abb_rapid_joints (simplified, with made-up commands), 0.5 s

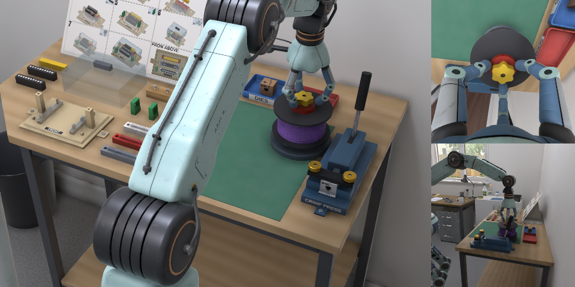R joints 24 48 59 3 65 20, 585 -258 132, 1 0 -100, 71 -70 1, 49, tips 0 -33 147, 28 16 146, -28 16 146. Torso joints 283. Base. Camera -693 -142 1024, 78 5 -63, 6 -100 0
MoveAbsJ [23.5,48.0,59.4,3.4,65.0,20.0], v10, fine, tool0;
g_MoveTo 49.2;
Set_thumb [0.0,-32.6,146.5];
Set_index [28.3,16.3,146.4];
Set_middle [-28.1,16.3,146.3];
Set_torso [282.6];
Set_base [0.0,0.0,0.0];

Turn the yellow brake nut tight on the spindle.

MoveAbsJ [23.6,48.3,58.9,3.4,65.7,-47.1], v10, fine, tool0;
g_MoveTo 49.6;
Set_thumb [0.0,-32.9,146.6];
Set_index [28.3,16.2,146.3];
Set_middle [-28.2,16.3,146.3];
Set_base [-0.1,0.0,0.0];
